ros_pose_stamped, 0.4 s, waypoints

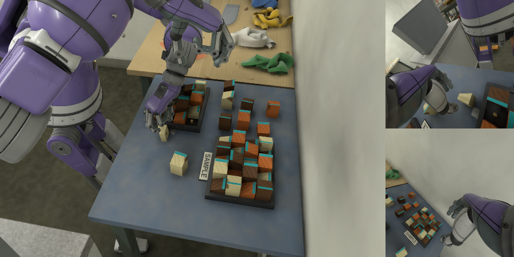R 335 -300 410, 1 0 -100, 100 0 1, 51, tips 15 14 124, 24 80 126, 6 80 125, -10 40 66. L 237 -135 85, 11 -1 -99, 77 64 8, 38, tips 15 -20 124, 24 -73 126, 7 -73 126, -10 -40 66. Base. Camera 298 -804 730, 3 70 -71, 100 -5 -1
right_pose: {position: {x: 0.3352, y: -0.3002, z: 0.4097}, orientation: {x: 0.707, y: 0.707, z: 0.002, w: 0.002}}
right_gripper: {position: 0.0511}
right_thumb: {thumb_x: 0.0147, thumb_y: 0.0138, thumb_z: 0.1242}
right_index: {index_x: 0.0236, index_y: 0.0797, index_z: 0.1256}
right_middle: {middle_x: 0.0059, middle_y: 0.0800, middle_z: 0.1251}
right_ring: {ring_x: -0.0100, ring_y: 0.0399, ring_z: 0.0662}
left_pose: {position: {x: 0.2371, y: -0.1349, z: 0.0850}, orientation: {x: 0.426, y: 0.903, z: 0.020, w: 0.053}}
left_gripper: {position: 0.0377}
left_thumb: {thumb_x: 0.0149, thumb_y: -0.0204, thumb_z: 0.1245}
left_index: {index_x: 0.0237, index_y: -0.0730, index_z: 0.1256}
left_middle: {middle_x: 0.0067, middle_y: -0.0731, middle_z: 0.1257}
left_ring: {ring_x: -0.0099, ring_y: -0.0405, ring_z: 0.0658}
base: {forward: 0.0000, left: 0.0000, turn_left: 0.000}

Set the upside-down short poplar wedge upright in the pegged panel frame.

right_pose: {position: {x: 0.3350, y: -0.3000, z: 0.4100}, orientation: {x: 0.707, y: 0.707, z: 0.002, w: 0.002}}
right_gripper: {position: 0.0510}
right_index: {index_x: 0.0235, index_y: 0.0801, index_z: 0.1256}
right_ring: {ring_x: -0.0101, ring_y: 0.0399, ring_z: 0.0655}
left_pose: {position: {x: 0.2290, y: -0.1201, z: 0.0850}, orientation: {x: 0.674, y: 0.734, z: 0.007, w: 0.083}}
left_thumb: {thumb_x: 0.0151, thumb_y: -0.0201, thumb_z: 0.1245}
left_index: {index_x: 0.0237, index_y: -0.0728, index_z: 0.1255}
left_middle: {middle_x: 0.0066, middle_y: -0.0732, middle_z: 0.1257}
left_ring: {ring_x: -0.0099, ring_y: -0.0405, ring_z: 0.0659}
base: {forward: -0.0002, left: -0.0001, turn_left: 0.000}
